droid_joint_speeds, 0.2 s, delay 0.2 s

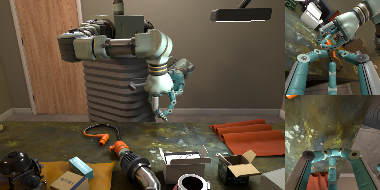R joints 80 60 -79 85 -123 108 70, 516 -399 941, 0 13 -99, -18 98 13, 4, tips 0 -8 144, 7 2 143, -13 7 146. L joints 45 -6 -54 81 -117 45 -58, 480 -304 991, 9 -98 -17, -12 -18 98, 29, tips 0 23 147, 20 -11 146, -20 -11 146. Torso joints 378. Camera 846 -996 1240, -53 78 -32, 83 55 -2

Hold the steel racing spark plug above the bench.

[-0.02, 0.30, 0.06, 0.03, 0.49, 0.00, -1.45, 1.00, 0.000, 0.000, 0.000, -0.001, 0.007, 0.003, 0.000, 0.000, 0.000, 0.05, -0.15, -0.01, -0.28, 0.18, -0.02, -0.23, 0.79, 0.000, 0.000, 0.000, 0.000, 0.000, 0.000, 0.000, 0.000, 0.000, 0.000]
